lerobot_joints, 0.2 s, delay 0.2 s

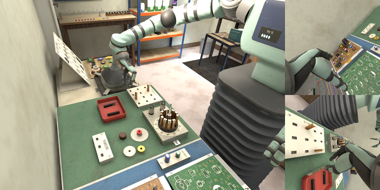R joints 41 63 -49 64 147 -90 -112, 471 -374 108, 36 19 -91, -54 84 -4, 9, tips 13 24 105, 13 54 106, 6 37 62. L joints 54 83 -44 139 88 -95 100, 397 243 317, 0 0 -100, -100 0 0, 81, tips 13 10 103, 18 -89 104, 3 -90 105. Torso joints 329. Base. Camera 715 301 562, -36 -72 -59, -90 43 2
{"right_j1.pos": 40.6, "right_j2.pos": 62.9, "right_j3.pos": -48.6, "right_j4.pos": 63.8, "right_j5.pos": 146.9, "right_j6.pos": -90.3, "right_j7.pos": -111.7, "right_grip.pos": 11, "right_thumb_x.pos": 12.6, "right_thumb_y.pos": 24.2, "right_thumb_z.pos": 104.7, "right_index_x.pos": 12.8, "right_index_y.pos": 54.4, "right_index_z.pos": 105.9, "right_middle_x.pos": 5.6, "right_middle_y.pos": 36.7, "right_middle_z.pos": 61.9, "left_j1.pos": 54.0, "left_j2.pos": 83.0, "left_j3.pos": -43.6, "left_j4.pos": 139.3, "left_j5.pos": 87.9, "left_j6.pos": -94.6, "left_j7.pos": 100.2, "left_grip.pos": 100, "left_thumb_x.pos": 12.8, "left_thumb_y.pos": 10.3, "left_thumb_z.pos": 103.3, "left_index_x.pos": 17.8, "left_index_y.pos": -89.1, "left_index_z.pos": 104.3, "left_middle_x.pos": 3.4, "left_middle_y.pos": -89.6, "left_middle_z.pos": 105.2, "t1.pos": 328.9, "forward.pos": 0.0, "left.pos": 0.0, "turn_left.pos": 0.0}

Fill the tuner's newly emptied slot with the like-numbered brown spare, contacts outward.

{"right_j1.pos": 38.0, "right_j2.pos": 68.5, "right_j3.pos": -51.3, "right_j4.pos": 76.1, "right_j5.pos": 148.5, "right_j6.pos": -113.4, "right_j7.pos": -126.1, "right_grip.pos": 11, "right_thumb_x.pos": 12.7, "right_thumb_y.pos": 24.7, "right_thumb_z.pos": 104.7, "right_index_x.pos": 12.5, "right_index_y.pos": 53.6, "right_index_z.pos": 105.9, "right_middle_x.pos": 5.5, "right_middle_y.pos": 36.8, "right_middle_z.pos": 62.0, "left_j1.pos": 54.0, "left_j2.pos": 83.1, "left_j3.pos": -43.5, "left_j4.pos": 139.4, "left_j5.pos": 87.9, "left_j6.pos": -94.7, "left_j7.pos": 100.3, "left_grip.pos": 100, "left_thumb_x.pos": 12.8, "left_thumb_y.pos": 10.3, "left_thumb_z.pos": 103.3, "left_index_x.pos": 17.8, "left_index_y.pos": -89.1, "left_index_z.pos": 104.3, "left_middle_x.pos": 3.4, "left_middle_y.pos": -89.6, "left_middle_z.pos": 105.2, "t1.pos": 328.5, "forward.pos": 0.0, "left.pos": 0.0, "turn_left.pos": 0.0}
